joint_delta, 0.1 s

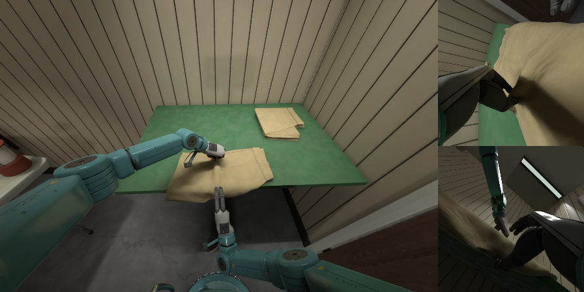R joints 30 -5 -104 35 -90 -102 143, 431 4 -14, 99 12 -8, 8 0 100, 75, tips 15 2 125, 21 92 125, 4 92 125. L joints 71 15 -82 62 81 -37 -58, 611 13 27, 42 1 -91, -3 100 0, 0, tips 15 -40 123, 16 -58 124, 6 -45 63. Torso joints 306. Base. Head 0 45. Camera 150 0 564, 71 0 -71, 0 -100 0

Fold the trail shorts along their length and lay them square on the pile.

R503492503482503506511500t500500500i500500500m500500500 Lt504473487i505527486m500500500 E499500
